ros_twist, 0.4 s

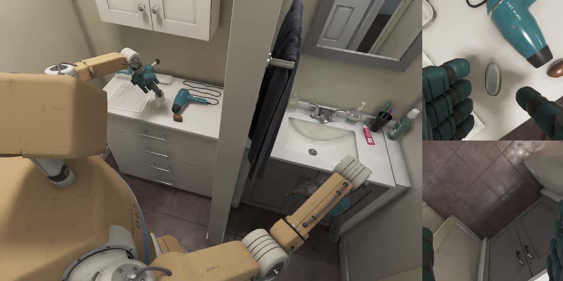R 662 -241 1108, 0 0 -100, 0 100 0, 156, tips 0 -96 181, 43 93 184, 14 93 184, -14 93 184, -43 93 184. L 429 757 1020, 36 11 -93, 18 -98 -5, 59, tips 0 45 180, 43 -39 183, 14 -39 183, -14 -39 183, -43 -39 183. Camera 139 -339 1916, 34 53 -78, 87 -49 5

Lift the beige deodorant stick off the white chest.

right_twist: {linear: {x: 0.001, y: -0.001, z: -0.001}, angular: {x: 0.00, y: 0.00, z: 0.00}}
right_gripper: {position: 0.156}
right_thumb: {thumb_x: 0.000, thumb_y: 0.000, thumb_z: 0.000}
right_index: {index_x: 0.000, index_y: 0.000, index_z: 0.000}
right_middle: {middle_x: 0.000, middle_y: 0.000, middle_z: 0.000}
right_ring: {ring_x: 0.000, ring_y: 0.000, ring_z: 0.000}
right_little: {little_x: 0.000, little_y: 0.000, little_z: 0.000}
left_twist: {linear: {x: 0.040, y: 0.013, z: -0.110}, angular: {x: 0.01, y: 0.01, z: -0.01}}
left_gripper: {position: 0.036}
left_thumb: {thumb_x: 0.000, thumb_y: -0.002, thumb_z: 0.000}
left_index: {index_x: 0.000, index_y: 0.001, index_z: 0.000}
left_middle: {middle_x: 0.000, middle_y: 0.001, middle_z: 0.000}
left_ring: {ring_x: 0.000, ring_y: 0.001, ring_z: 0.000}
left_little: {little_x: 0.000, little_y: 0.001, little_z: 0.000}
